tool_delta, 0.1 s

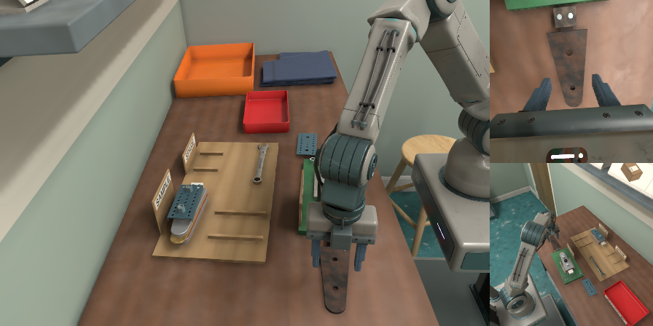R 127 570 484, -1 100 0, 99 0 -17, 63. Base. Camera 617, -4 58 82, 100 7 0

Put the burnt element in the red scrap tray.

R501500509500500500500 B500500500
